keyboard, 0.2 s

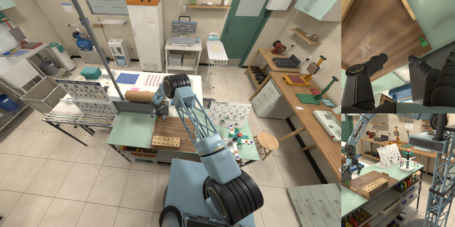R -99 1042 696, 12 99 2, -67 6 74, 52, tips 0 -39 176, 30 124 158, 0 37 178, -30 125 157. Base. Camera 2091, 0 81 59, 100 0 0

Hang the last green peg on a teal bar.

> a33 f14 w23 k1 q13 j3
